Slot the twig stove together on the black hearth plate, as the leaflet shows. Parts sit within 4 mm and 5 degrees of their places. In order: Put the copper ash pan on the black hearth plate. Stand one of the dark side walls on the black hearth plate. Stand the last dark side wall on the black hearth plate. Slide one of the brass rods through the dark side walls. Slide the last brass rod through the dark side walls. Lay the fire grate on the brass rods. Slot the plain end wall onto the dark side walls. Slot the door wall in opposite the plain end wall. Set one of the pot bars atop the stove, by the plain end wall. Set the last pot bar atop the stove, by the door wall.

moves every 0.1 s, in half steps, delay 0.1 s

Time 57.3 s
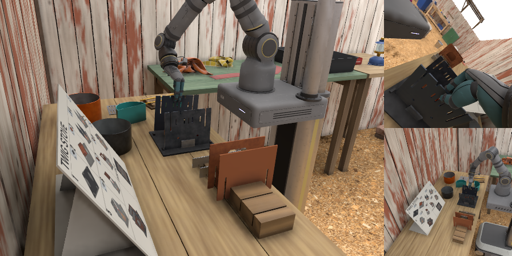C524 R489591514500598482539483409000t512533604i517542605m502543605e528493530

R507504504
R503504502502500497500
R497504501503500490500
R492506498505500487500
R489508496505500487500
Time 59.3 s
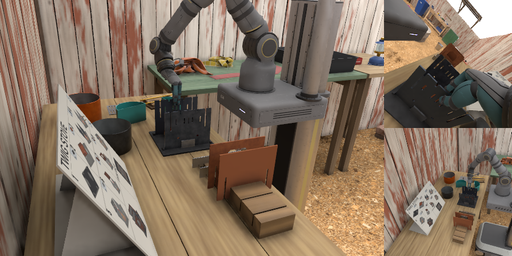C524 R489594514509598485537483409001t512530604i517543606m502544605e524496528

Rt501493500i500511500m500509500
Rt501492500i500513498
Rt501494500i500513499m501507500
Rt501500500i500505499
R500498500t500502500
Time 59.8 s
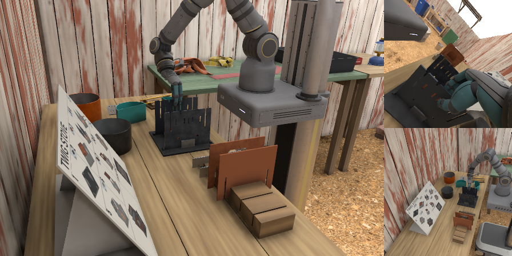C524 R489594514509598485537483409020t513523604i517556605m503554605e524497528

R500494500i500498500
R502486501
R501472503
R499458502
R499450502
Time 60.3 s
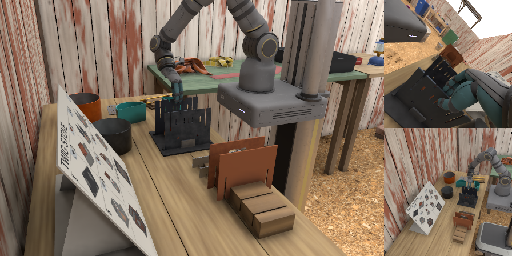C524 R489590514509598485537483409017t513525604i517555605m503554605e526495529

R500450500
R500458500
R500470500
hold
hold
